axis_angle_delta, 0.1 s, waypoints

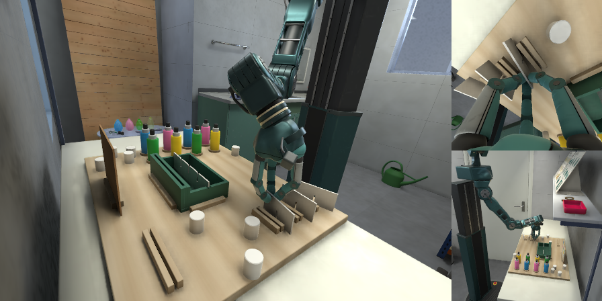R 322 391 924, -7 -1 -100, 66 -75 -3, 5, tips 0 -9 153, 10 6 154, -10 6 154. Base. Camera 536 728 1158, -27 -89 -35, -96 27 8

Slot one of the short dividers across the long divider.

position: 0.0 0.0 0.0; rotation: 0.76 -0.18 -0.63 0.3; gripper: 0.0; thumb: 0.0 1.6 -1.0; index: -2.2 -1.3 -1.6; middle: 2.0 -1.2 -1.6
